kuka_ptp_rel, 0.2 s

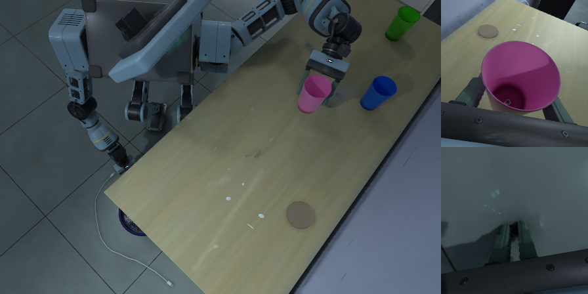R joints 60 20 -76 46 -152 20 10, 379 -201 14, 19 17 -97, 66 -75 0, 12. L joints 111 135 -45 105 -28 66 -43, 375 551 912, 78 -32 -54, -39 -92 0, 72. Torso joints 71. Camera 882 275 1656, -39 1 -92, -6 100 4

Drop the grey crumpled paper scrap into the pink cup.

R: GRIP(10.7)
L: GRIP(71.3)
